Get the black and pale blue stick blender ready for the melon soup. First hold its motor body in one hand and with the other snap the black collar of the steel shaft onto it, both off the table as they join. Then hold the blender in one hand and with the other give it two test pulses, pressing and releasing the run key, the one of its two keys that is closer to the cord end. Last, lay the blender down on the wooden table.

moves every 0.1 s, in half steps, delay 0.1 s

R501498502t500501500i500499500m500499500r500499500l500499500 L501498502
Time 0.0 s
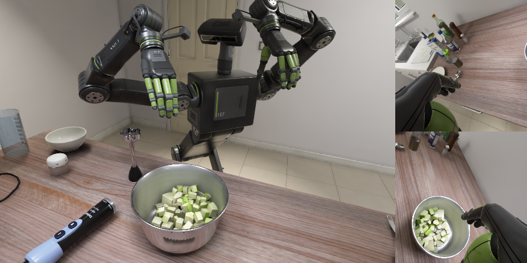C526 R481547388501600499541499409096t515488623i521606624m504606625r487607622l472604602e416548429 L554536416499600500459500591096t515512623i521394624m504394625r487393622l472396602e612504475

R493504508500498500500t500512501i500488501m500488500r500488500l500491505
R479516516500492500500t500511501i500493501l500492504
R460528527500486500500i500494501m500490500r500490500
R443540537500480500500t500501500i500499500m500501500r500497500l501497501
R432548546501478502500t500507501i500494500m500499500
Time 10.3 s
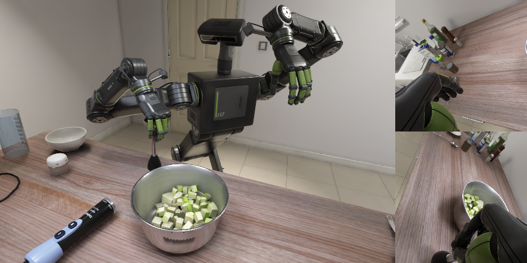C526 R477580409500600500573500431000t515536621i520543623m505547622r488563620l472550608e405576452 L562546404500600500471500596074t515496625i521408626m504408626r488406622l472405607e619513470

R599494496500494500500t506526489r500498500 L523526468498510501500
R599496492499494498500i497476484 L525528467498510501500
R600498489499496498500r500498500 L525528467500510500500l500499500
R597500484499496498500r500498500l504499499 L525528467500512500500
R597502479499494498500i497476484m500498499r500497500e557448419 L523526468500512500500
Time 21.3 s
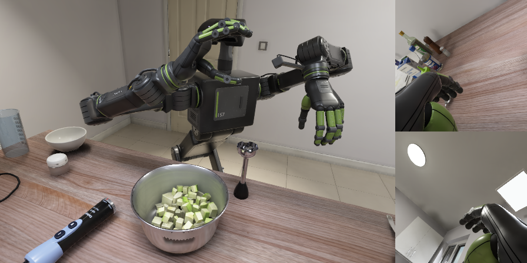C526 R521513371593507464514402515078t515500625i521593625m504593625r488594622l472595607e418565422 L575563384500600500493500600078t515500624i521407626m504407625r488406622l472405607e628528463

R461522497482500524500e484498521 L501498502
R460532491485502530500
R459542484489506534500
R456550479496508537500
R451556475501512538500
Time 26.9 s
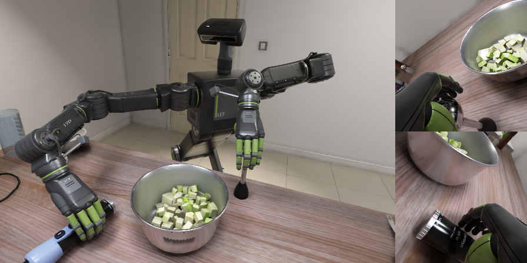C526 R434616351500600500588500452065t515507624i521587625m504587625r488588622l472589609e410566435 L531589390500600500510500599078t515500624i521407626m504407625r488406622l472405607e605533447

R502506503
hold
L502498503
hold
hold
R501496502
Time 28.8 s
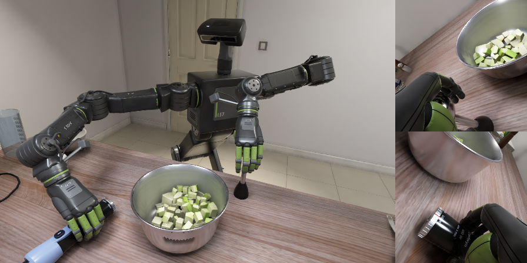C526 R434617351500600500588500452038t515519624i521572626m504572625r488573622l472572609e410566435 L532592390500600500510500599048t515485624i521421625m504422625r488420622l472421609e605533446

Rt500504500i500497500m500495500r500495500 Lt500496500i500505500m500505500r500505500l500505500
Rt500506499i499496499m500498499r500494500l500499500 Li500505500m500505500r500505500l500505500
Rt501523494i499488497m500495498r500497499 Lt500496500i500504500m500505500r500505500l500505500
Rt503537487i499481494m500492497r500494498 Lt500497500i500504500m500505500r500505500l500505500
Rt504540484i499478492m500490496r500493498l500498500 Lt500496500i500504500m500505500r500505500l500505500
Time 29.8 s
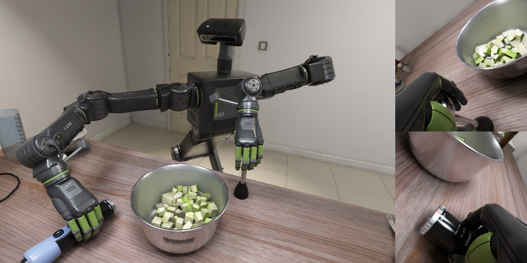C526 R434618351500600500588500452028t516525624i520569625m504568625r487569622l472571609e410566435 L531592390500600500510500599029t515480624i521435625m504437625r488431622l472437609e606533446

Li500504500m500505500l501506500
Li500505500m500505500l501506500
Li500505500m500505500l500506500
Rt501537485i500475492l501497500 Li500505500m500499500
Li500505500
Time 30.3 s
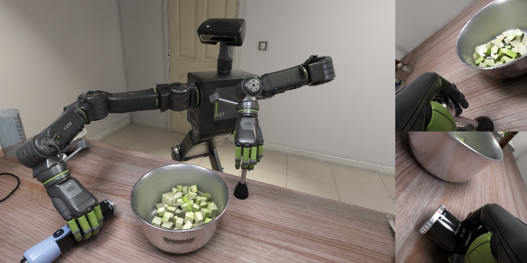C526 R434618351500600500588500452028t517525624i520569625m504568625r488569622l472571609e410566435 L531592390500600500510500599022t515481624i521442625m504444626r488431622l472445609e606533446

Li500505500
Li500505500
Lt500490499i500503499m500503499r500501500l501501500
Lt502474494i499510495m500507497r500503499
Lt504461486i499516491m500511495r500505498l501502499
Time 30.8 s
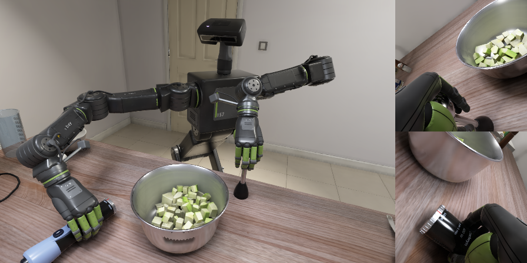C526 R434617351500600500588500452028t516525624i519569625m504568625r488569622l472570609e410566435 L531592390500600500510500599015t516476624i521449625m504443625r488431622l472447609e606533446

Lt503467486i499516491m501512494r500506498l501503499
Lt502474489i499515493m501515494l501504498
Rt500537485i501475491 Lt501483494i500514494m501512495r500501500l501503499
Lt500488496i499512495m500508497
Li498510495r500500501
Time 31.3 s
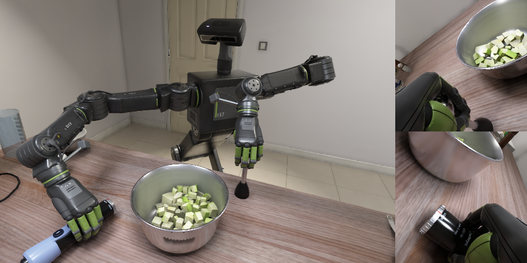C526 R434618351500600500588500452028t516525624i520569625m504568625r488568622l472570609e410566435 L531592390499600500510500599000t516462621i522454623m505448624r487436620l472450608e606533446

Lt500486495r500501500
Li496506497r501502500
hold
Rt499537485i499476492
Li498509495r500502500
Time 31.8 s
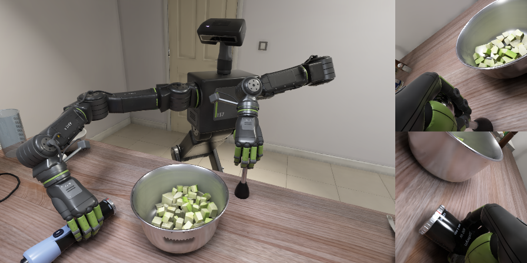C526 R434617351500600500588500452028t516525624i521569625m504567625r488569622l473570609e410566435 L531592390499600500510500599000t516463621i521454623m505448624r488437621l472451608e606533446

hold
hold
hold
Lt500486496r500502500l501501500
hold
Rt498537485m501489496
Lt499486495r500503499l502502500
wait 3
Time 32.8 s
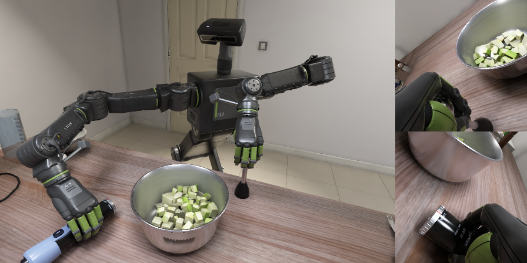C526 R434617351500600500588500452028t516525624i520569625m504567625r488569622l472571609e410566435 L531592390499600500510500599000t516464621i522455623m505448624r487439620l471451609e606533446

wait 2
Lt499484495i498510495l503502499
Lm500508497
Lt500483494i498512493
Li501516491m500506497
Lt500487496i501514492m500505497
Rt497537485 Li499510494
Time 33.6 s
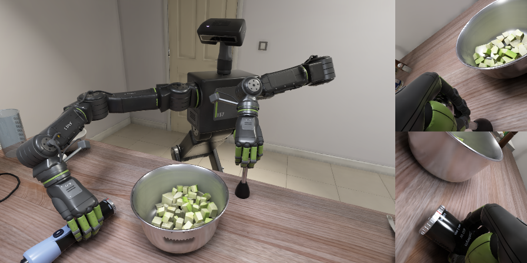C526 R434617351500600500588500452028t516525624i520569625m504567625r488569622l472571609e410566435 L531592390499600500510500599000t515464621i520456622m505449623r487439620l471452608e606533446

hold
hold
Lt500485496i499509496
Lt500484495
R502492503 Lt500483495i499511494
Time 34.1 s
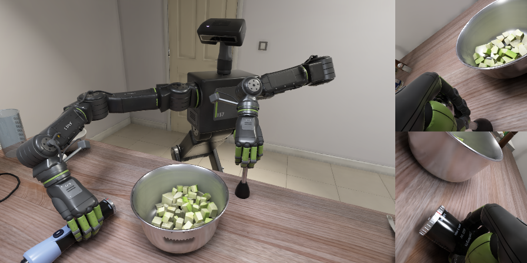C526 R434617351500600500588500452028t515525624i520569625m504568625r488569622l472571609e410566435 L531592390499600500510500599000t515465621i518455623m505449623r487439620l471452608e606533446

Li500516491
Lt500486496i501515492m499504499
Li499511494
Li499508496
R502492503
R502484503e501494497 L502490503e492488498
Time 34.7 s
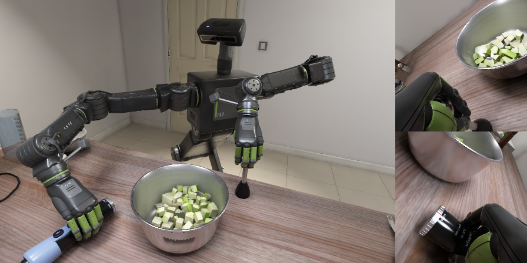C526 R434617351500600500588500452028t515525624i520569625m504568625r488569622l472571609e410566435 L531592390499600500510500599000t514465622i521456622m504449624r487439620l471452608e606533446

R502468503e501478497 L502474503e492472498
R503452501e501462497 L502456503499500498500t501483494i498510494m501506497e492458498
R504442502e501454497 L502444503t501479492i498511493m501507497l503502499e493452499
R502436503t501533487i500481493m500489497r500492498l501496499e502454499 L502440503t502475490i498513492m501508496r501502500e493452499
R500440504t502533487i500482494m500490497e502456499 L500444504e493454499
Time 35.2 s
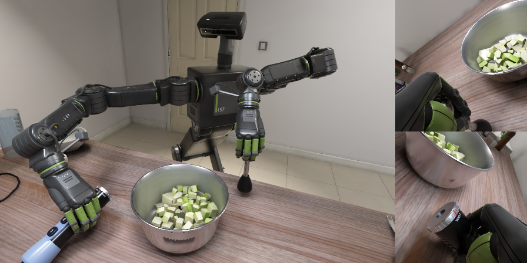C526 R434608351500600500588500452019t512529622i520562624m504564624r488568622l472572610e410557435 L532583390500600500510500599000t514464621i521457622m504449624r487439620l471453608e605523447

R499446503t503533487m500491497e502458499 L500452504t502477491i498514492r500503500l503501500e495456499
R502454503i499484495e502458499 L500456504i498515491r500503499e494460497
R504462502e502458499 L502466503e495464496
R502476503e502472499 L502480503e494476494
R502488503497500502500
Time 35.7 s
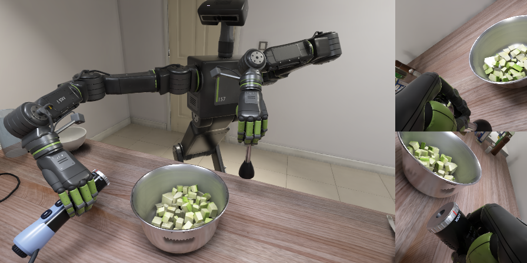C526 R434597351500600501588500452018t512529623i521562624m504562625r487568622l472571609e410546435 L532572390500600500510500599000t514464621i521457622m504450623r487440620l470453608e605513447

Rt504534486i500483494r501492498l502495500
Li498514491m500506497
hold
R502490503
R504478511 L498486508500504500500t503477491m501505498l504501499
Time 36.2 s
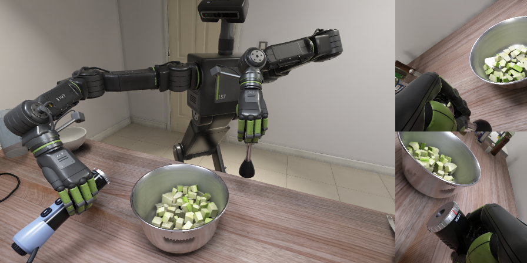C526 R434597351500600500588500452018t513529623i522562624m504562625r488567622l472571609e410546435 L531572390500600500510500599000t514464621i521457622m503450623r487440620l470453608e605513447

R510464522 L492474514500508500500
R519454537502502496500t504534486i499484495r500491497l501496499 L486462520500512500500
R528452553507504492500 L482452524501514502500
R536460563513508486500 L480448525501516502500
R541470564518510483500 L480448525501516502500
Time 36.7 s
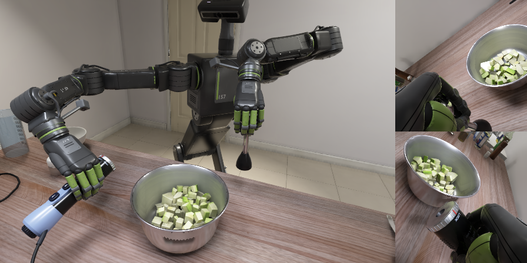C526 R438589360505600504587498450018t514529623i522562624m504562625r488567622l472570609e407545443 L528564393499600501520500598000t514464621i521457622m504449623r487440620l471453608e606510448

R544476565520510479500 L482448524501516502500
R544478565522510478500 L481448523500516500500
R545478567522510478500 L480448525498516501500
R545478567520510479500t504534486i498484495 L478448526499516503500
R543478568520510479500 L480448525501516502500
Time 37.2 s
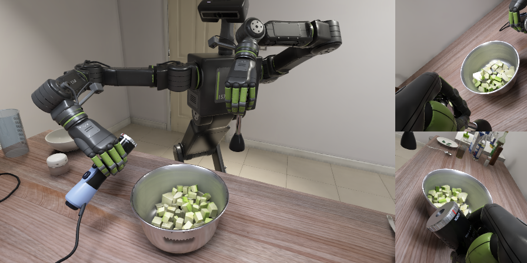C526 R451584378525594523581493441018t514529623i522562624m504562625r488567622l472570609e404543454 L522551399499600500534500594000t514464621i521457622m504449623r487440620l471453608e605506450

R543478568520510479500 L480448525501518502500
R545478567520510479500e494502545 L480450525501518502500
R545478567520510479500 L480448525500516500500e481476511
R544480565520510479500 L480448525500516500500e479464519
R544482565520510479500 L480446525499516503500e481462523
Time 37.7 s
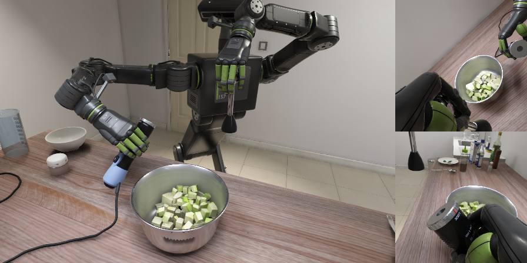C526 R463579396545581537573490433018t514529623i521563624m504562624r487566621l472569609e402543466 L517538405498600501548500588000t514464621i521457622m504449623r487440620l471453608e602500453

R551482561520510479500 L480448525499516503500e480466521
R557484555520510479500 L482448524501516502500e477468520
R562486545520508479500 L481448523501516502500e475468521
R569488537520506479500e501482502 L481448523499516503500e475470521
R575492526521506481500e502468483 L481448523498516501500e474474519
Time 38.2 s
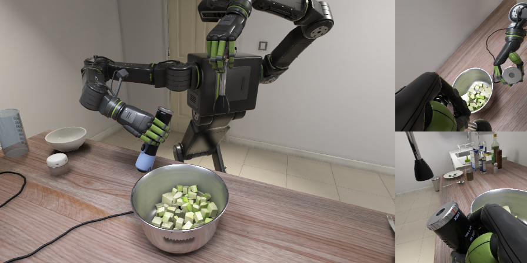C526 R478575410563562547565490425018t514529623i521563624m504562624r487566621l472569609e403541473 L511525411497600502561500579000t514464621i521457622m504449623r487440620l471453608e597492459

R578496520520506482500e503476468 L482448524500516500500t504477491i498513492r500501500e471476519
R580496512518504483500e502488455 L482448524501516502500e470476520
R581498505518502483500t505534487i500482494l501496500e502498443 L481452523501516502500e471478519
R582500502516502484500 L485474518499512503500e480486514
R579500501514504485500 L493504511498508501500e492494507
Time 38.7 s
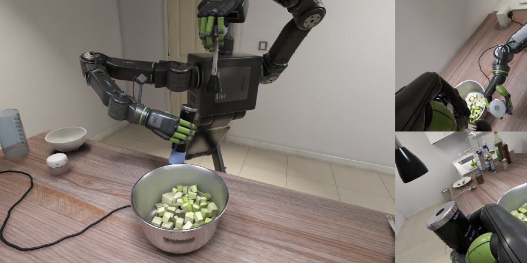C526 R500574414573541554562494421018t515529623i521563624m504562624r487566621l472569609e403539460 L505512417496600503572500569000t514464621i521457622m504449623r487440620l471453608e591486464

R570498502513504486500 L499520507500504500500e501500502
R556498501510502490500 L502520503
R533498502506500494500 L504516502
hold
R502496503
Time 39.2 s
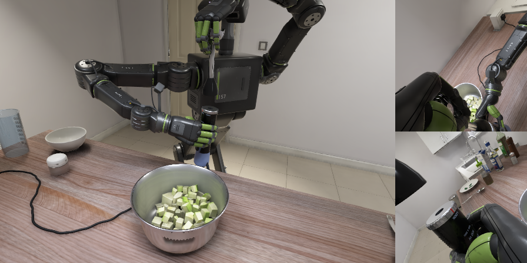C526 R514575413577529557560496420018t515529623i522563624m504561624r487566621l472569609e405543450 L505517417496600503574501568000t514464621i521457622m504449623r487440620l471453608e593486464

R500496504500502500500
hold
Ri499483494m500494497l502496499
hold
hold
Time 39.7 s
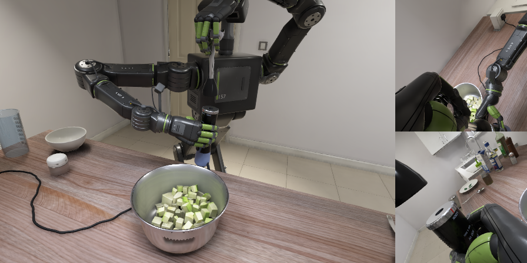C526 R514575414578529556559496419018t515529623i521563624m504561624r487565621l473569609e405543451 L505517417496600503574501568000t514464621i521457622m504449623r487440620l471453608e593486464

hold
R501498502
hold
R502498503502498499500
hold
R502496503500500500500 Lt505477491m500505498l502501500
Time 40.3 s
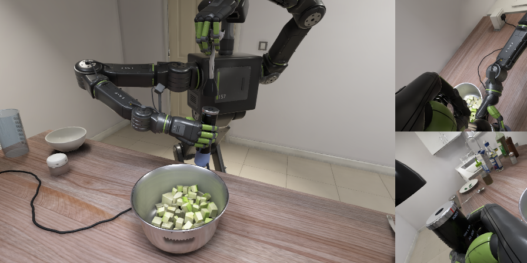C526 R514575414578528557560496420018t515529623i521562624m504561624r487565621l473568608e405543450 L505517417496600503574501568000t514464621i521457622m504449623r487440620l471453608e593486464

hold
R502496503499500498500 L502504503
R504496507499500494500 L502512503m501504498
R507496508500500491500 L503516501
R508496509499500489500 L503518501
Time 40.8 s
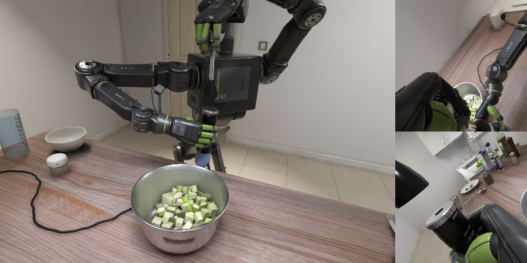C526 R514575414579526556559494420018t515529623i521562624m504561624r487565621l473568608e405544450 L505519417496600503574501568000t515464621i521457622m504449623r487440620l470453608e593487464

R506496510500500491500 L504518502
R506496510501500493500 L504518502
R504496507501500495500 L502518503
L501516502
Rt502534486i499484495 L501510502
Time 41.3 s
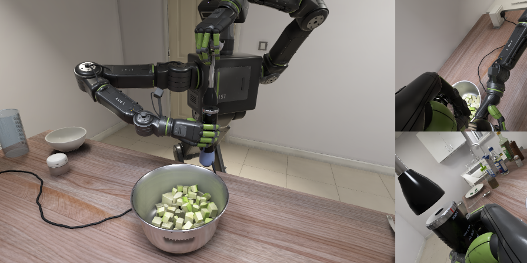C526 R515575415580520556559490420018t516529623i521562624m504561624r487565621l473568608e405545449 L505525417496600503574501568000t515464621i521457622m504449623r487440620l470453608e595488463

hold
L502498503
hold
Lt504477491m500505498l504501500
L505498504
hold
L505502504
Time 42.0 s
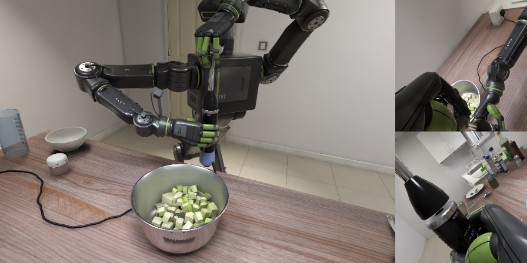C526 R515575415580520556559490420018t515529623i521563624m504561624r487565621l472568608e405545449 L505526417496600503574501568000t515464621i521457622m504449623r487440620l470452609e595488462

L505506504
L504508502i498513492l505502499
L502506503
L502504503
L502506503
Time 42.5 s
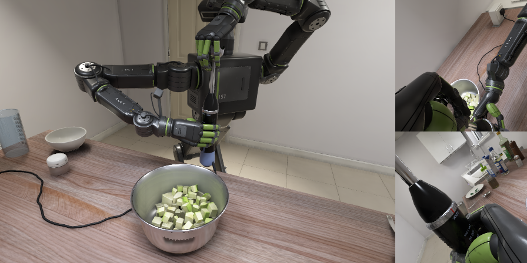C526 R515575415580520556559490420018t514529623i521563624m504561624r487565621l472569608e405545449 L505528417496600503574501568000t515464621i521456622m504449623r487440620l470453608e596489462

L502506503
L502506503
Lm500504499l505503498
hold
L503502505
L503496505
L502490503
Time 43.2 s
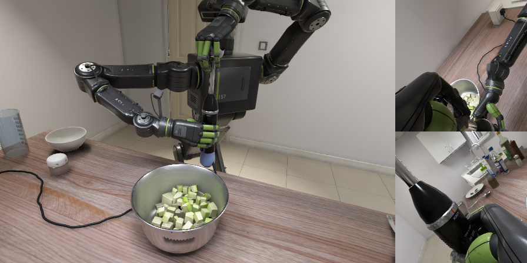C526 R515575415580520556559490420018t514529623i521563624m504561624r487565621l472569608e405545449 L505528417496600503574501568000t515464621i521456622m503449624r487440620l472454607e596489462

L502486503
R501496502498500501500 L502486503
hold
Lt503477491m501505498l503500500
hold
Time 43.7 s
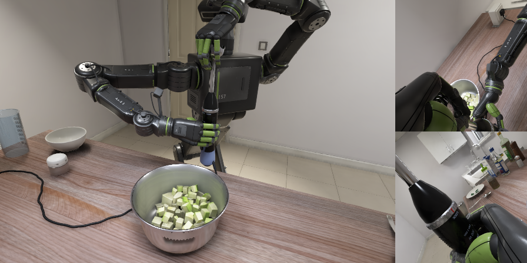C526 R515574415580520556559490420018t515529623i521563624m504561624r487565621l473569608e405545449 L506527417496600503574501568000t515464621i521456622m504449624r487440620l471454607e596489462

R500500504 Lt503480493i498511494m501504498
L500494504t501492498i499505498m500502500r500501500l502501500
R502500503 L500496504t500501500i500499500m499499500r500499500l500500499
L502496503t500503500i500497500m499497500r500497500l499498500
Lt500503500i501495500m500495500r500495500l500497500
Lt500514501i502481502m499483500r500490501l501475502
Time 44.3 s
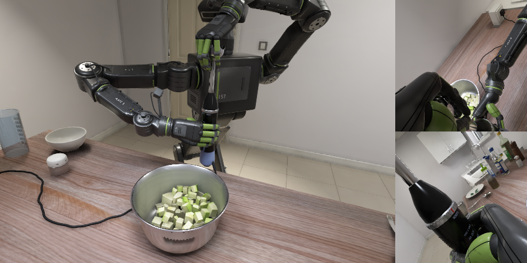C526 R515575415580520556559490420018t515529623i521563624m504561624r487565621l473569608e405545450 L505527417496600503574501568003t515468622i521454622m503446624r487437620l470452607e596489462

Lt500530502i501469503m500469500r499473501l504463501
Rt503533487m501494498r501493497 L500498504t500540501i500461503m501466500r501469500l508453495
L500496504t500524501i499469501m502479501r501477500l503475497
L502494503t500506500i499482500m501488500r501492500l500489498
L502492503l498497500
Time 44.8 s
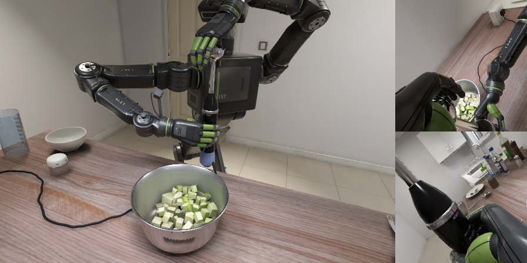C526 R515575415580520556559490420018t515529623i521563624m505561624r488565621l472569608e405545449 L505526417496600503574501568080t515505624i522410626m504409625r487404621l474405606e596489462

L502488503m500497500l499500500e491492505
L502486503i500499500
L502486503
L502486503
L502484503
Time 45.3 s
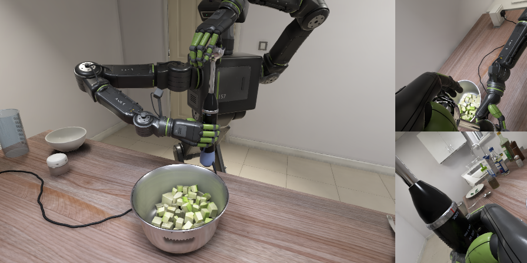C526 R515575416580520556559490420018t515529623i521563624m505561624r488565621l472569608e405545449 L505523417496600503574501568080t515501624i521406626m504406625r487405622l473408608e595487463

L502482503
L502482503
L502484503
L502486503
L502486503
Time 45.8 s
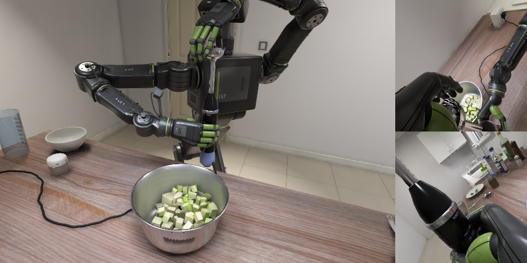C526 R515575416580520556559490420018t515529623i521563624m505561624r488565621l472569608e405545449 L506520417496600503574501568080t515501624i521406626m504406625r487405622l473408608e594487464

L502486503
L502488503
L502488503
L502486503
L502480503
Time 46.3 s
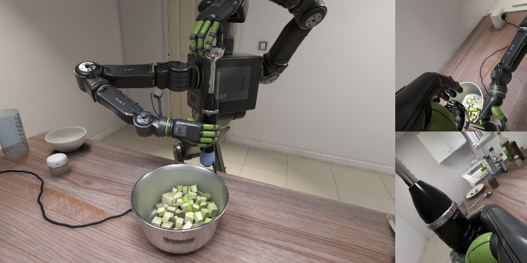C526 R515575416580520556559490420018t515529623i521563624m505561624r488565621l472569608e405545449 L506517416496600503574501568080t515501624i521406626m504406625r487405622l473408608e593486464

L505474504
L505472504
L502474503
R515494494 L502470503
R531494482501498502500 L504464502e480488514
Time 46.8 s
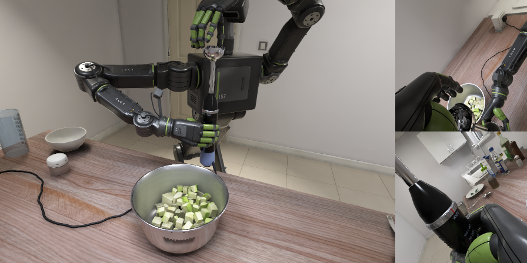C526 R515575415580520556559490420018t515529623i521563624m505561624r488565621l472569608e405545448 L506510416496600503574501568080t515501624i521406626m504406625r487405622l473408608e591485465

R553494463500494504500 L513460499501498502500e481484520
R570494449499490505500 L523460496504498502500e489488513
R581496440494486506500 L542470492508496502500
R582498437490480506500 L556486489511494503500
R569502444483476507500 L564496487512494505500
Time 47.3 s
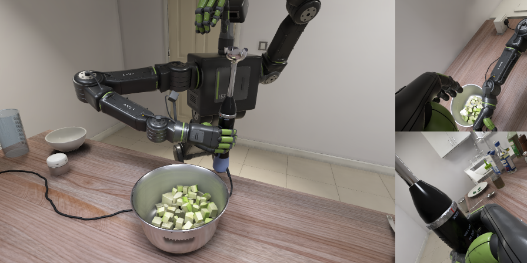C526 R531575403574524563566491426018t515529623i521563624m505561624r488565621l472568608e418550423 L512502415495600507572498569080t515501624i521406626m504406625r487405622l473408608e592484467

R552502454479474507500 L562498488515494505500
R533504470476474507500 L560498491515494505500
R521504476475474505500 L558498492514494504500
R513504483474474503500 L560498491514492504500
R509504488474472503500 L560502489514492504500
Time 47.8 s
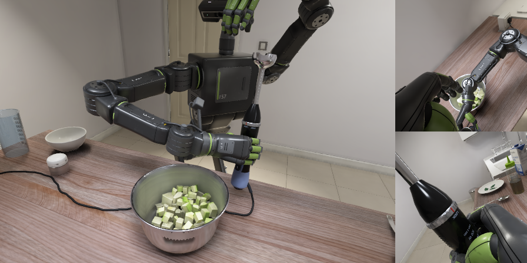C526 R542577393555541573583483447018t516529623i521563624m505561624r488565620l473568608e432551408 L528502411490598519568493573080t515501624i521406626m504406625r487405622l473408608e601488465

R506506490474472503500 L563506485514492504500
R502506492473474501500 L560512484515492505500
R498506497473474501500 L556522482516492504500
R496504500473472501500r500495499l502498500e527490482 L549530481516492504500
R492504502473472501500 L542538481515492505500
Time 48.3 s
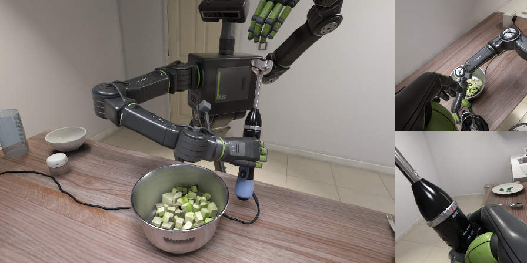C526 R541581391535560572594477473018t517529623i521563624m505560624r488564620l473566608e440550402 L543506406484593532563484576080t515501624i521406626m504406625r487405622l473408608e608493462

R490506503472472500500 L533544481515492505500
R489504504472472500500 L524552482515494505500
R487504505472472500500t498533487r501494498 L517556481514494504500
R483504507472472500500 L508558482511494503500
R483504510471472498500 L500556484509494504500
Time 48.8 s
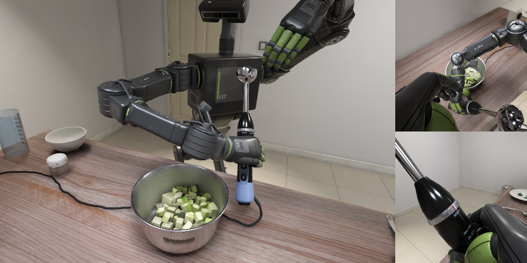C526 R537585391517576562597476502018t518529623i520563624m505560624r488563621l474566608e444548400 L550519400477587543558477578080t515501624i521406626m504406625r487405622l473408608e613502457

R484504512471470498500 L498556485509496504500
R484504512471470498500 L498558485508496502500e499526482
R482506513472472500500t496533487 L497558486508496502500e497524483
R480506514472472500500 L497556486509494504500
R478504515471472498500 L497556486509494504500
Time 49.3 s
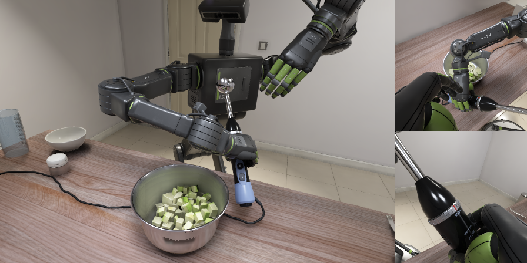C526 R531589393503589545593481531018t518528623i520563624m505560624r488563621l474566608e444546400 L548535395473582550556472578080t515501624i521406626m504406625r487405622l473408608e615510452

R478504515473472497500 L498558485508496502500
R477506516473472497500 L498558485508496502500
R475506517471470498500 L497558483508494502500
R475506517471470498500t496533487i500484495m500495497l499498500 L497558486508494502500
R476506518471472498500 L497556486508496502500
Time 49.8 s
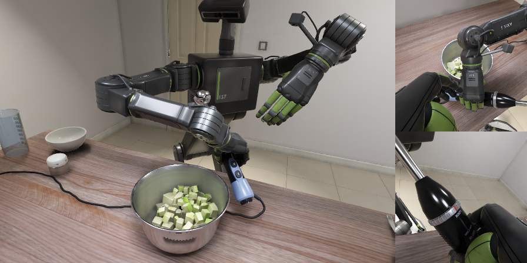C526 R524593395494597522582492556018t517529623i520563624m505560625r488564621l474566609e441544401 L547550390468577555553466578080t515501624i521406626m504406625r487405622l473408608e614519447

R474506519473472497500 L497556486509496504500
R474506519473474497500e480490514 L497554486509496504500e484532484
R478504517477478497500r500493497l500496499e482492513 L495550496506496503500
R485500513483482498500e489494509 L494540506503496501500
R493496511 L494530513
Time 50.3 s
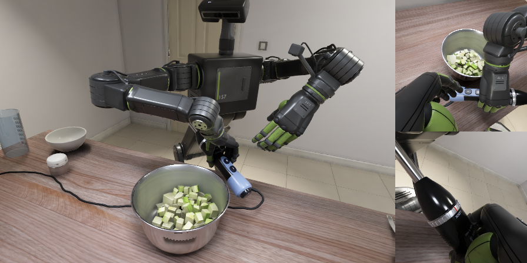C526 R516597397492600499568506573018t516529623i520563624m505561624r488564621l473566609e437543405 L545565387464571560552462577080t515501624i521406626m504406625r487405622l473408608e612527444

R499494507496496498500 L496520516500500500500
L496508514
R502494503499498498500
hold
hold
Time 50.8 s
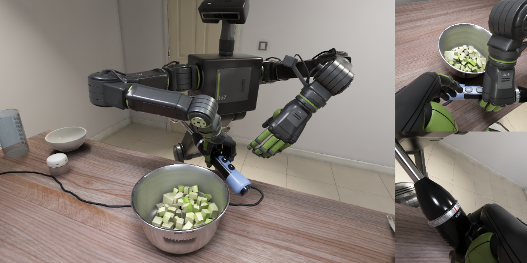C526 R516597398492600496566508575018t516529623i520563624m505561624r487564621l473566609e436543405 L544569389464571560551461577080t515501624i521406626m504406625r487405622l473408608e614528444

hold
hold
L502496503
hold
L500496504
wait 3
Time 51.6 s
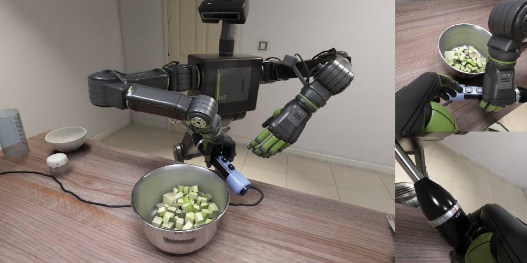C526 R516598398493600496566508575018t516529623i520563624m505561624r487564621l473566609e436543405 L543569389464571560551461577080t515501624i521406626m504406625r487405622l473408608e614528444

Lt502499500i500498499
Lt525484501i500491498m500493500r500498500
Lt551458491i503470488m500478500r499486498l497493497
Rt496533486r501492497l499497499 Lt554433472i504461480m500460491r498474493l494485492
Lt527420456i505464476m500455482r496458480l489473481
Lt492432458i503478482m500465479l490476482
Lt480460474i502490490r497479484l492482483
